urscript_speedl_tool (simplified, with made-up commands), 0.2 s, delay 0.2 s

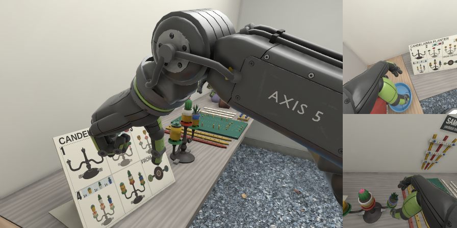R 182 245 1190, -33 91 -24, -60 0 80, 63, tips 15 8 125, 23 86 125, 7 86 125, -10 40 66, -22 39 59. L -43 185 382, 14 93 35, 93 0 -36, 62, tips 15 -8 124, 24 -86 126, 6 -85 126, -10 -40 66, -22 -39 60. Base. Camera 545, 3 29 96, 100 -9 0

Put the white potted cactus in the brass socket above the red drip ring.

halt
